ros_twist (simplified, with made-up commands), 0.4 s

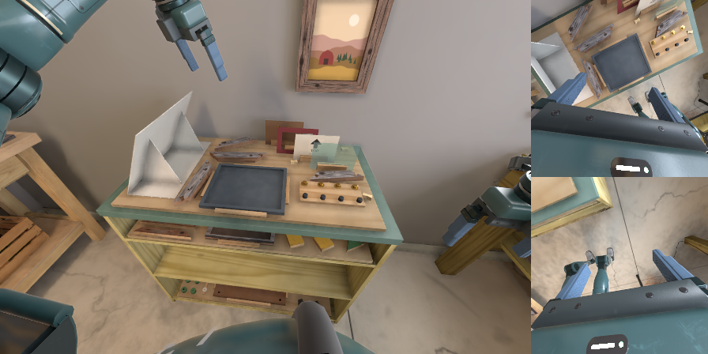R 399 -354 183, 0 0 -100, 0 -100 0, 110. L 595 251 417, 29 -18 -94, -56 -83 -1, 110. Base. Head 11 40. Camera 111 14 525, 75 15 -64, 19 -98 0

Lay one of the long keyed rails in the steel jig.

right_twist: {linear: {x: 0.000, y: 0.000, z: 0.000}, angular: {x: 0.00, y: 0.00, z: 0.00}}
right_gripper: {position: 0.110}
left_twist: {linear: {x: 0.000, y: 0.000, z: 0.000}, angular: {x: 0.00, y: 0.00, z: 0.00}}
left_gripper: {position: 0.110}
cmd_vel: {linear: {x: 0.101, y: 0.099}, angular: {z: 0.316}}
head: {pan: 0.00, tilt: 0.00}
